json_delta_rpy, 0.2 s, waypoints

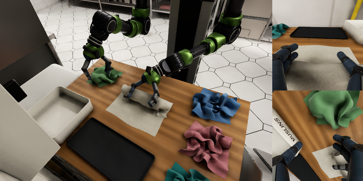R 556 -230 112, 11 0 -99, -90 42 -9, 74, tips 0 -46 146, 12 45 146, -12 45 147. L 569 2 60, 95 0 -31, -3 -100 -9, 95, tips 0 57 146, 12 -55 147, -12 -56 147. Base. Camera 960 251 600, -57 -39 -72, -50 87 -7

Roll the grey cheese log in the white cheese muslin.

{"right": {"position": {"x": 0.2, "y": 0.1, "z": 0.1}, "grip": 0.59, "thumb": {"thumb_x": 0.0, "thumb_y": -0.3, "thumb_z": 0.0}, "index": {"index_x": 0.0, "index_y": -0.5, "index_z": 0.0}, "middle": {"middle_x": 0.0, "middle_y": 0.4, "middle_z": 0.0}}, "left": {"position": {"x": 16.3, "y": 0.7, "z": -6.8}, "rotation": {"roll": 0.6, "pitch": 0.0, "yaw": 0.0}, "thumb": {"thumb_x": 0.0, "thumb_y": -0.3, "thumb_z": 0.0}, "index": {"index_x": 0.0, "index_y": 0.2, "index_z": -0.1}, "middle": {"middle_x": 0.0, "middle_y": 1.0, "middle_z": 0.0}}, "base": {"forward": 0.2, "left": -0.1, "turn_left": 0.0}}
